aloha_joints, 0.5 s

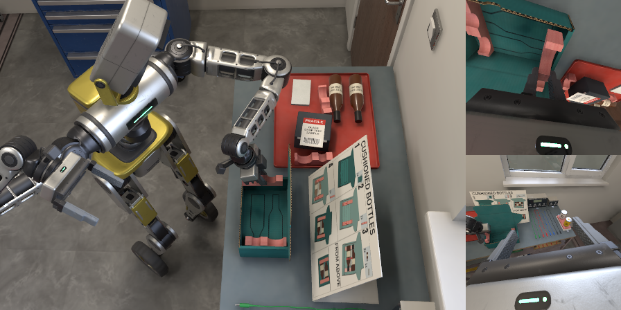R joints 28 100 37 129 -74 74 14, 334 -274 535, 88 26 -40, 40 -85 34, 110. L joints 80 35 -88 116 -117 101 -64, 428 144 130, 28 23 -93, -61 79 1, 21. Torso joints 444. Base. Camera 883 -395 1438, -38 36 -85, 76 64 -7
[1.404, 0.614, -1.532, 2.016, -2.042, 1.755, -1.118, 0.19, 0.486, 1.745, 0.643, 2.245, -1.283, 1.290, 0.242, 1.00, 0.444, 0.000, 0.000, 0.000]

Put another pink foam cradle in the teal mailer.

[1.401, 0.590, -1.533, 1.982, -2.053, 1.737, -1.131, 0.17, 0.486, 1.744, 0.643, 2.245, -1.283, 1.290, 0.241, 1.00, 0.444, 0.000, 0.000, 0.000]
